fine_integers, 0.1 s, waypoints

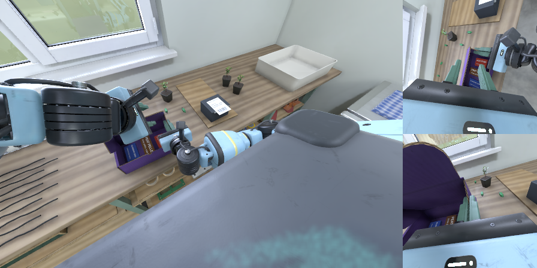R 532 -112 145, 99 -5 -14, -5 -100 -2, 2. L 468 -51 276, 58 -41 -71, -77 1 -64, 40. Base. Head -32 53. Camera 149 -39 558, 51 -32 -80, -53 -85 0
53209,-11175,14458,23609,-800,20458,194,46792,-5108,27587,-17729,20860,-10965,4002,0,0,0,-5550,9284

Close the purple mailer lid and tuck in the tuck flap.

53138,-11169,14481,23616,-903,20519,0,48518,-6229,25543,-17813,20839,-10919,2202,-12,35,-9,-5477,9278
